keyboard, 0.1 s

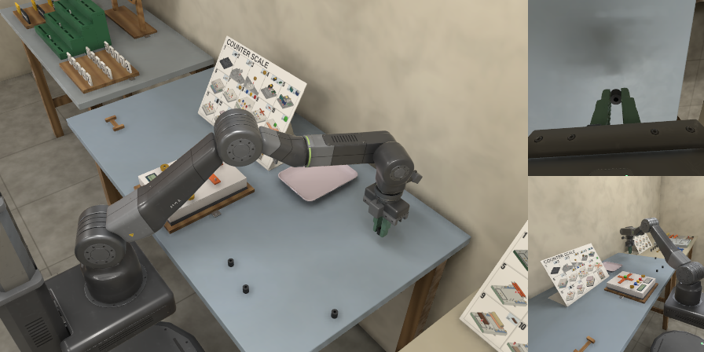R 294 979 916, 0 100 0, 58 0 -81, 14. Base. Camera 1050, -1 65 76, 100 1 0

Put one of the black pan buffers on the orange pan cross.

> a21 r10 w10 x14
